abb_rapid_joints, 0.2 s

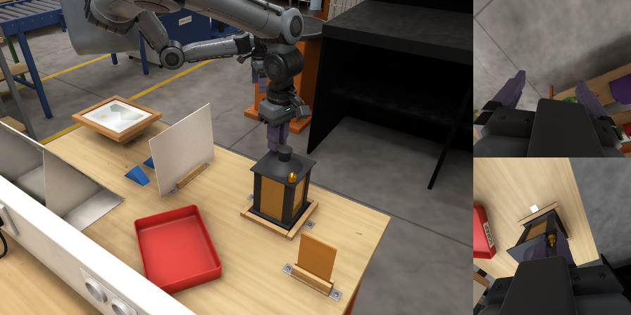R joints -28 115 9 112 -62 13 9, 387 -478 175, 0 0 -100, 91 41 0, 19. L joints 22 -1 -4 80 3 -102 2, 556 213 3, 0 0 -100, 0 -100 0, 94. Torso joints 465. Base. Camera 106 -1183 684, 20 78 -59, 97 -25 -1
T_ROB_R: MoveAbsJ [-28.5,114.8,9.3,111.8,-62.4,12.6,8.7], vmax, fine, tool0;
T_ROB_R: g_MoveTo 18.8;
T_ROB_L: MoveAbsJ [22.3,-1.1,-4.3,79.8,2.7,-102.1,1.7], vmax, fine, tool0;
T_ROB_L: g_MoveTo 94.0;
Set_torso [465.0];
Set_base [0.0,0.0,0.0];

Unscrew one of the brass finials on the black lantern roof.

T_ROB_R: MoveAbsJ [-27.2,117.1,6.1,112.4,-59.0,13.4,-17.7], vmax, fine, tool0;
T_ROB_R: g_MoveTo 12.8;
Set_base [-0.1,0.0,0.0];
